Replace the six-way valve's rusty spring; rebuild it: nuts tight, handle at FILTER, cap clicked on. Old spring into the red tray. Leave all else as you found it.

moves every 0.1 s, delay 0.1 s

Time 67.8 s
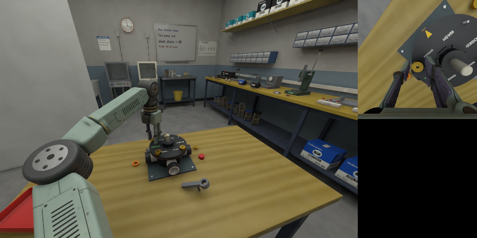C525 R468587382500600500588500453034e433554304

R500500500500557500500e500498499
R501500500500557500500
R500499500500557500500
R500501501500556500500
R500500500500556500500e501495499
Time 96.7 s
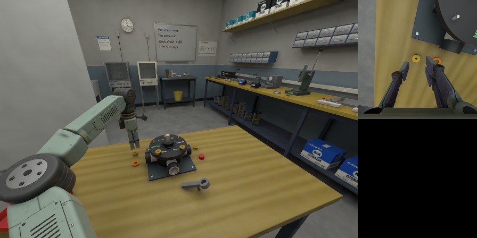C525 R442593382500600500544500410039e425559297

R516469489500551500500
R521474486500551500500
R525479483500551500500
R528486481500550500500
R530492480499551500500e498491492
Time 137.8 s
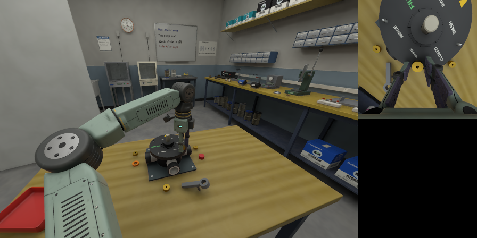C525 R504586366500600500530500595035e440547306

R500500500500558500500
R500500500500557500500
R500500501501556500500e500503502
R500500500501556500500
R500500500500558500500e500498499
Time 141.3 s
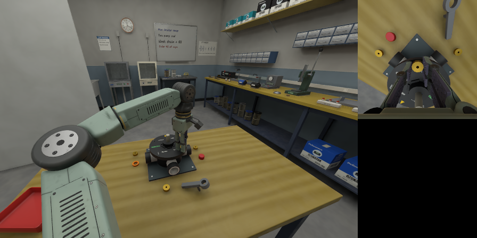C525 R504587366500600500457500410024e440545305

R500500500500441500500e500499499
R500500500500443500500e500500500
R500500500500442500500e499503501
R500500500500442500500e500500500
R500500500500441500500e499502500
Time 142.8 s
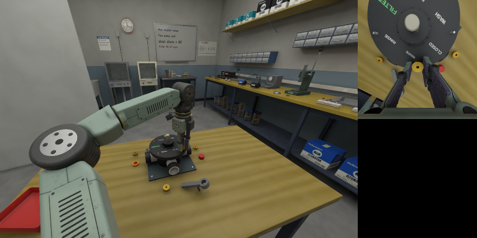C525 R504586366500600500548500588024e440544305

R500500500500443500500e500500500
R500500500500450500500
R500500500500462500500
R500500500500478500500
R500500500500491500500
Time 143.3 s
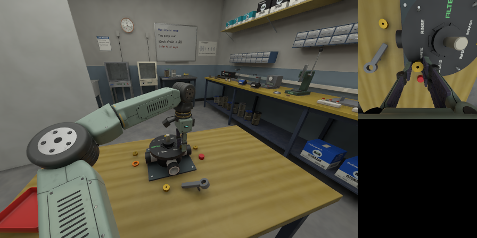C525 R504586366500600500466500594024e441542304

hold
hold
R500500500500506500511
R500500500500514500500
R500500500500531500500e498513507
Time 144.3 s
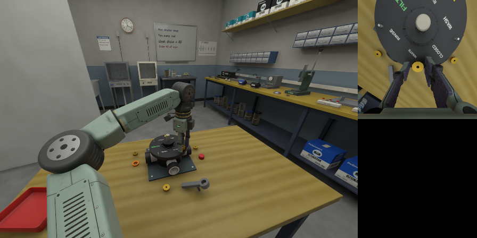C525 R504586366500600500551500586035e440549307

R500501500500558500500e500509504
R500501500500558500500e500503501
R499500500501558500500
R500499500501557500500e500499500
R500500501500559500500
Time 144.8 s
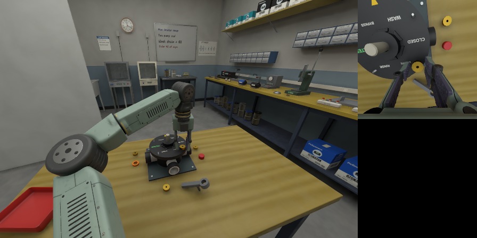C525 R504586366500600500600500500035e439553309

R500500500500558500500e501501502
R500501500500559500500e500498499
R500500500500558500500
R500499500500558500500e501496499
R500500501500558500500
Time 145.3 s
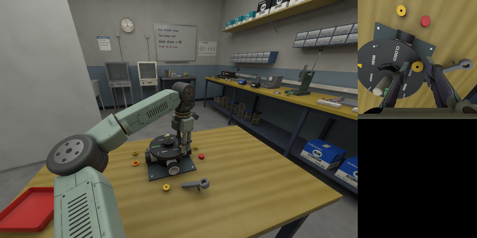C525 R504586366500600500560500420035e440554309

R500500500501557500500e500501501
R501501500500558500500e500498499
R500500500500559500500
R500500500500558500500e500500500
R500500500500559500500e500500500
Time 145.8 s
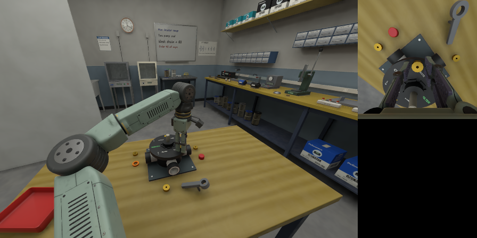C525 R504587366500600500453500412035e440554309

R500500500500558500500e501498500
R500500500500558500500e500498499
R500500500500558500500
R500500499500559500500e500500500
R500500500500557500500e500498499
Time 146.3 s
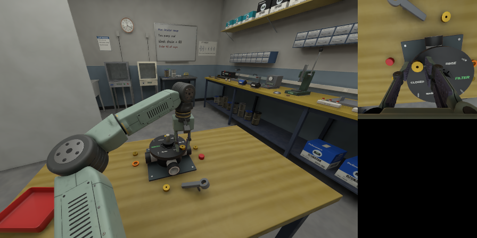C525 R504586366500600500400500495035e440554309

R500500500500548500500
R500500500500538500484
R500500500500517500500
R500500500500495500500
R500500500500471500500
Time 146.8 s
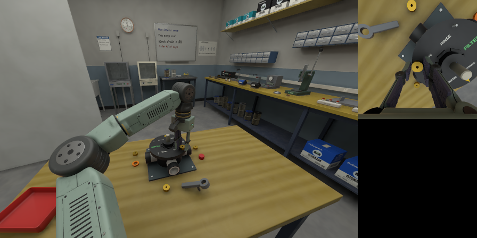C525 R504587366500600500416500554028e440555310

R500500500500453500500
R500500500500443500500
R500500500500441500494e501481491
R500500500500441500500
R500500500500442500500
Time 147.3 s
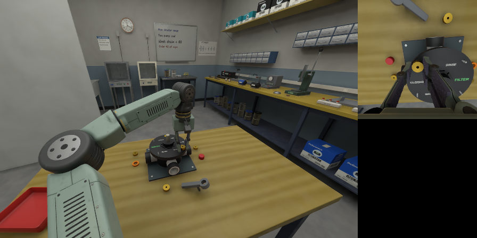C525 R504587366500600500402500480024e440549307

R499499500499442500500e502493497
R499499500499442500500
R500500500500442500500e501499500
R500500500500441500500e500500500
R500499500500443500500e500503502
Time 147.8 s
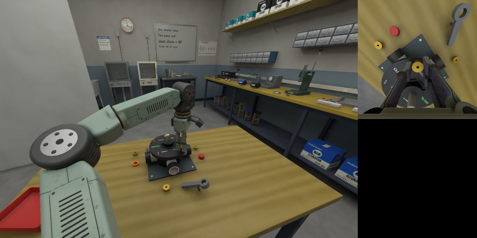C525 R504586367500600500477500403024e440544305

R500499500500442500500e500500500
R500499500500442500500e500502501
R500499500500441500500e500500500
R500499500500442500500e500497499
R500500500500441500500e500499500
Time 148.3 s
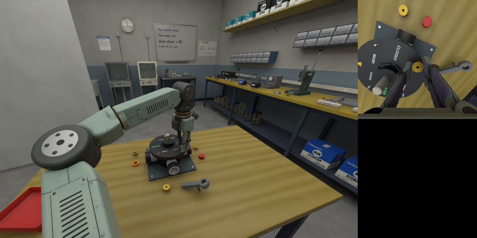C525 R504586366500600500571500430024e440545305

R500500500500442500500e500499499
R500499500500442500500e500502501
R500499500500442500500e500500500
R500499500500442500500e499503501
R500499500500442500500
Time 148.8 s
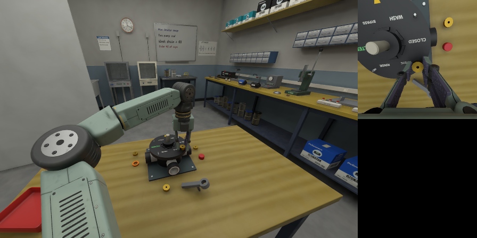C525 R504586366500600500597500525024e440545305

R500500500500442500500e500500500
R500499500500442500500e500498499
R500499500500442500500e500503502
R500499500500441500500
R500499500500443500500e502491495
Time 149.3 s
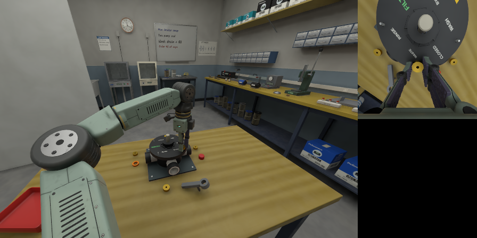C525 R504586366500600500529500596024e440544305

R500499500500451500500
R500500500500461500500e502494497
R500500500500478500500
R500500500500491500500
hold
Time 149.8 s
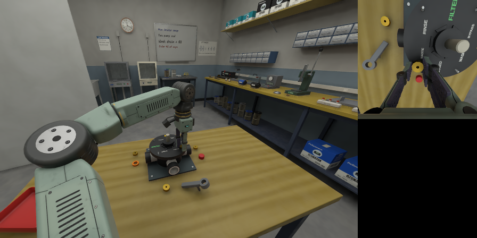C525 R504586366500600500465500593024e441541303

hold
R500500500500506500511
R500500500500514500500
R500500500500531500500
R500500500500547500500e497517509
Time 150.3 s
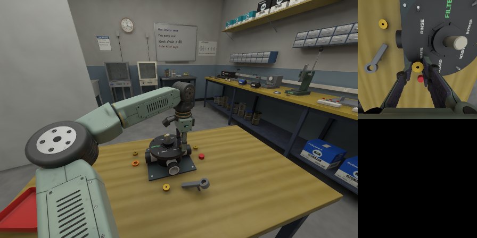C525 R504586366500600500476500597024e441541303

R500499500500556500500
R500500500500558500500
R499500501501558500500
R500500501501557500500
R500500500500559500500
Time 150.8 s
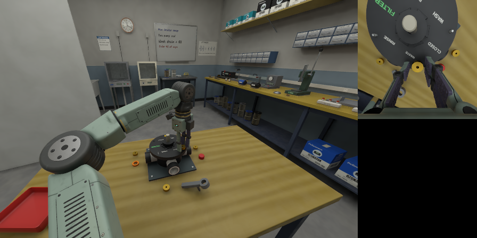C525 R504586366500600500568499574035e440550307

R500500500500558500500e500506503
R500501500500559500500
R500500500500558500500e500498499
R500500500500557500500e501496499
R499499500501559500500
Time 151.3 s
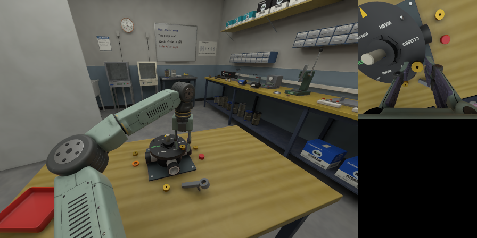C525 R504586366500600500598499481035e440554309

R500500500500559500500e500500500
R500501501500558500500
R501500501500557500500e501501501
R500500500500559500500e500498499
R500500500500558500500
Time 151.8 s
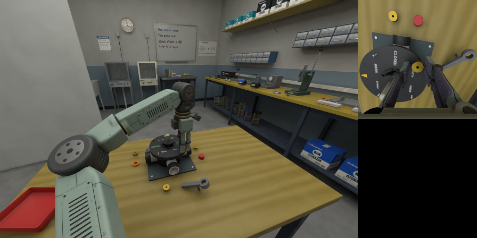C525 R504586366500600500534500406035e440554310

R500500500500558500500e500496498
R501500500500557500500
R500499500501558500500e500500500
R500500500500559500500e499499499
R500500500500558500500
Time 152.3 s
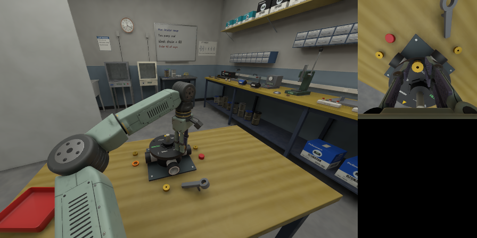C525 R504586366500600500436500423035e440554309

R500500499500557500500e500500500
R500501500500558500500e500499499
R500500500500559500500
R500499500500557500500e500502501
R500500500500549500500e500497499
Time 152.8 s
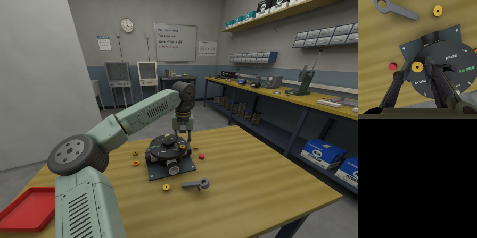C525 R504586366500600500401500514035e440554310

R500500499500538500484
R500500500500517500500
R500500500500495500500
R500500500500471500500
R500500500500453500500
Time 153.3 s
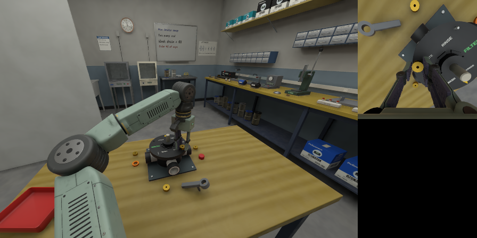C525 R504586366500600500411500545025e440554309

R500500500500444500500
R500500500500442500493e502481491
R500500500500442500504
R499500500500441500500
R499500500500443500500e501495498
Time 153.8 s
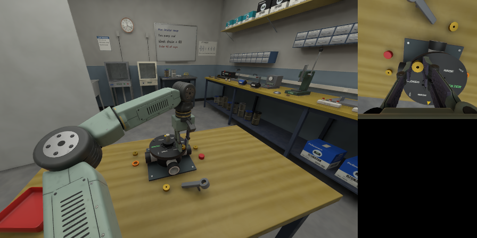C525 R504586366500600500413500451024e440546306

R499500500500441500500e500500500
R500500500499442500500e500503502
R500500500500442500500
R500500500500442500500e499501500
R499500500500441500500
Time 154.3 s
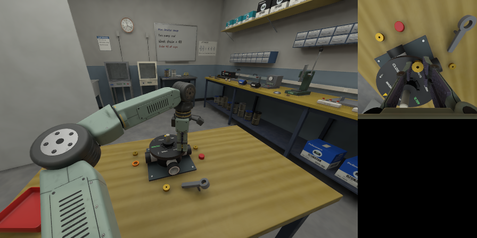C525 R504586366500600500497500400024e441544305

R500500500500441500500e499504502
R500500500500442500500e499501500
R500500500500443500500e499505502
R500500499500443500500e500500500
R500500500500442500500e499503501
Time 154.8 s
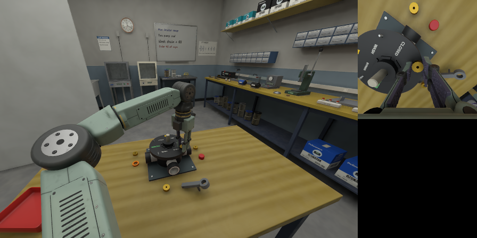C525 R504586366500600500579500438024e441544305

R500500500500441500500
R500500500500443500500e500499499
R500500500500442500500e499500499
R500500500500442500500e499503501
R500500500500442500500e500500500
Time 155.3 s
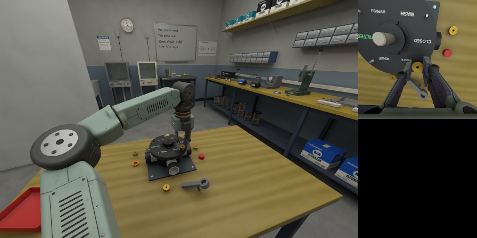C525 R504586366500600500589500545024e440544305

R500500500500442500500e500502501
R500500500500441500500e500500500
R500500500500442500500e501497499
R500500500500444500500e500499500
R500500500500451500500
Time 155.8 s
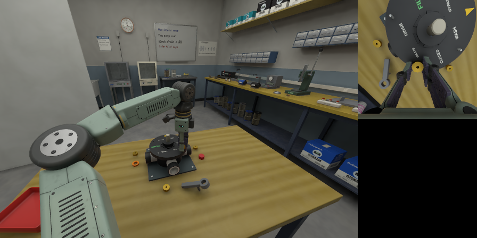C525 R504586366500600500509500600024e440544305

R500500500500461500500e501495498
R500500500500478500500
hold
hold
R500500500500500500500
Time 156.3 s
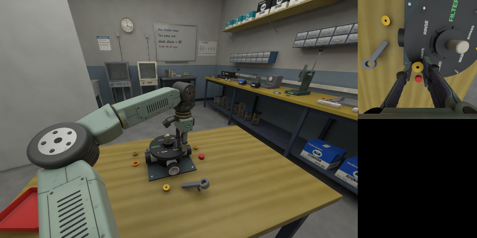C525 R504586366500600500463500593024e441543304

hold
R500500500500501500511
R500500500500506500500
R500500500500513500500
R500500500500530500500
R500500500500545500500
R500500500500553500500
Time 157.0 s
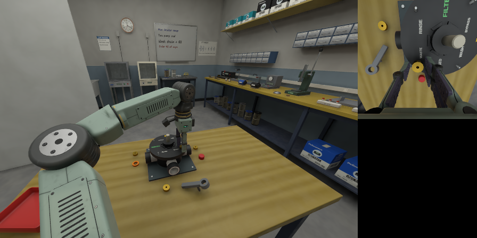C525 R504586366500600500483500599035e440544305

R499500501500555500500
R500500500500555500500e499518509
R500500500500555500500
R500501500500556500500
R500500500500556500500e500501500
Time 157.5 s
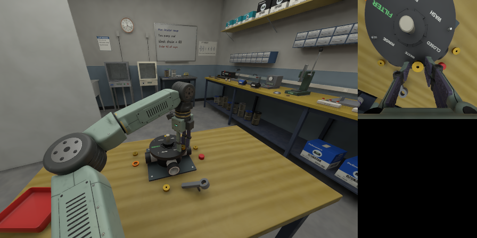C525 R504586366500600500571500570035e440553309

R500500501501555500500
R500499500501555500500e500497498
R500500500500556500500e500498499
R500500500500555500500
R500500500500555500500e500499500
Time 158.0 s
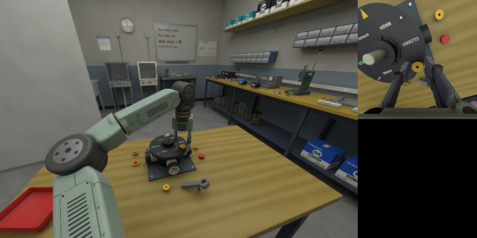C525 R504586366500600500598500480035e440553309

R500501501500556500500
R500500501500555500500e501500501
R500500500500555500500e500498499
R500500500500556500500
R500500500500556500500e500499499
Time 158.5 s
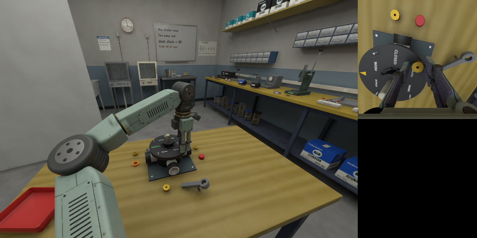C525 R504586366500600500547500412035e440553309

R501500500500555500500e500497498
R500499500500556500500
R500500500500556500500e500498499
R500501500500553500500
R500500499500548500500
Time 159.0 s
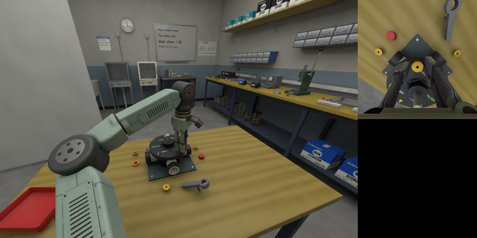C525 R504586366500600500452500412035e440553309

R501500500500538500484e500500500
R500500501500517500500
R500499500500495500500
R500500500500471500500
R500500500500455500500
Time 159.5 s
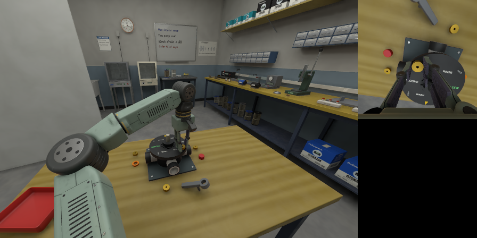C525 R504586366500600500413500452024e440553309

R500500500500447500500
R500500500500445500494
R500500500500444500500
R500500500500443500500e501489494
R500500500500444500500e500495497
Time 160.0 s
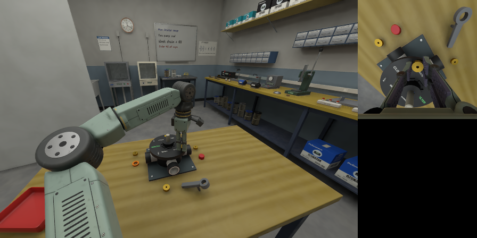C525 R504586366500600500483500401024e440546306

R500500500500445500500e500497498
R500500500500445500500e499501500
R500500500500445500500e500500500
R500500500500445500500e499503501
R500500500500445500500
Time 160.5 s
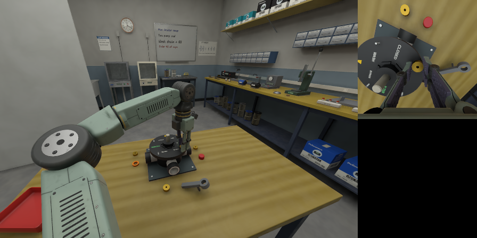C525 R504586366500600500566500425024e441544305

R500500500500444500500e500501500
R500500500500445500500e500500500
R500500500500444500500e499505502
R500500500500445500500e500499500
R500500500500445500500e500500500
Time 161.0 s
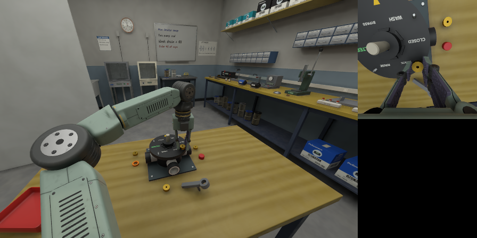C525 R504586366500600500599500513024e440544305

R500499500500445500500e500498499
R500499500500444500500e501497499
R500499500500444500500e501499500
R500499500500444500500
R500499500500446500500e502492496
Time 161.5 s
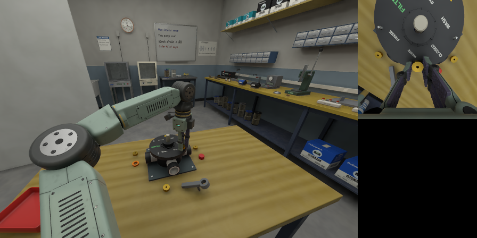C525 R504586366500600500545500589024e440544304

R500498500500452500500e501498500
R500499500500462500500
R500500500500477500500e500501501
hold
hold
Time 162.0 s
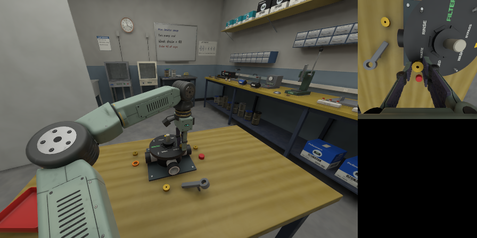C525 R504585366500600500465500594024e441542304

hold
R500494500
R502488500500502500500
R513484498500511500500
R527484496500523500500
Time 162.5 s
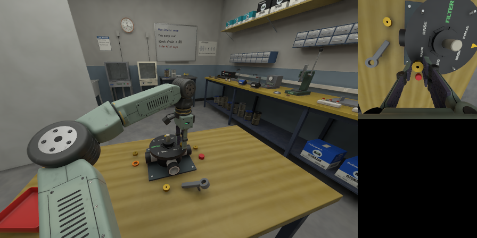C525 R505582366500600500465500594024e441542304

R540489493500535500500
R547496492500543500500
R548509492500546500500
R542522493500546500500
R533536495500547500500e513529522
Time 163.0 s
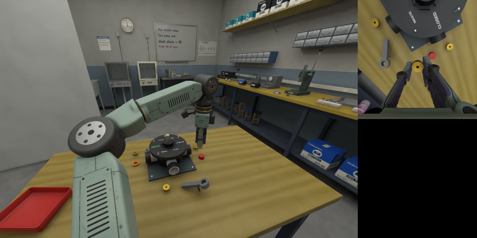C525 R526581363500600500531500595024e453543312

R523544496500547500500
R514547498500545499500
R508546498500542499500
R504538499500531499500
R501528500500520500500
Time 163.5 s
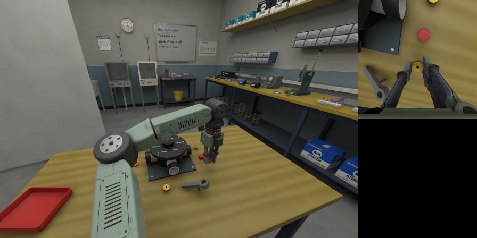C525 R535603361500600500590500545024e456559321

R500517500500510500500
R500510500
R499504500
hold
hold
